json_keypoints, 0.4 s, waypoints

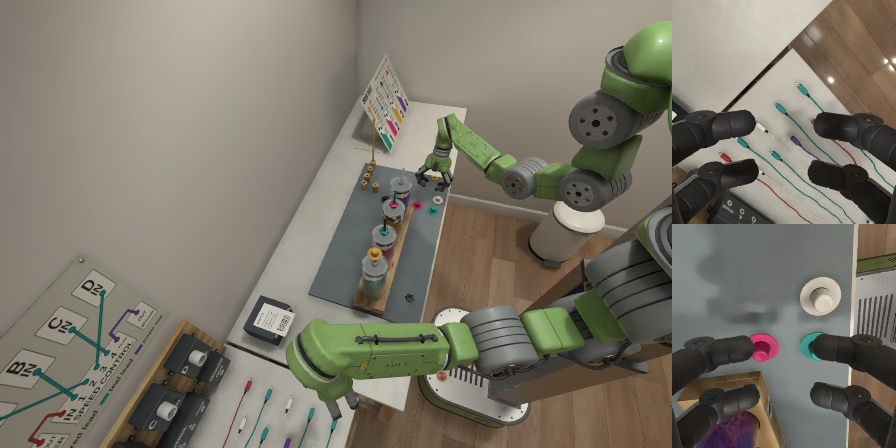R 391 -399 94, 4 20 -98, -99 15 -1, 35, tips 19 -25 131, 18 25 131, -18 25 131, -18 -25 131. L 485 406 305, 0 0 -100, -71 71 0, 35, tips 18 25 130, 18 -25 130, -18 -25 130, -18 25 130. Base. Camera 388 485 1022, 27 -53 -81, -93 -34 -8
{"right": {"points": [387.0, -423.5, 211.6, 418.4, -403.6, 94.3, 364.4, -395.3, 94.0], "thumb": [18.6, -25.5, 130.7], "index": [18.4, 25.2, 130.5], "middle": [-18.4, 25.4, 130.8], "ring": [-18.4, -25.0, 130.5]}, "left": {"points": [485.2, 406.0, 425.1, 466.0, 425.3, 305.1, 504.7, 386.7, 305.1], "thumb": [18.4, 25.3, 130.1], "index": [18.4, -25.4, 130.3], "middle": [-18.4, -24.6, 130.0], "ring": [-18.4, 24.5, 130.0]}, "base": [0.0, 0.0, 0.000]}

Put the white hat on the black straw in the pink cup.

{"right": {"points": [351.2, -416.6, 159.3, 382.9, -395.8, 42.2, 328.4, -386.7, 42.0], "thumb": [18.5, -25.8, 131.5], "index": [18.4, 25.3, 130.5], "middle": [-18.4, 25.6, 130.9], "ring": [-18.4, -25.3, 130.6]}, "left": {"points": [485.5, 406.1, 425.0, 466.3, 425.4, 305.0, 505.1, 386.7, 305.0], "thumb": [18.4, 25.2, 130.1], "index": [18.4, -25.5, 130.2], "middle": [-18.4, -24.9, 130.2], "ring": [-18.4, 24.8, 130.1]}, "base": [0.0, 0.1, 0.000]}
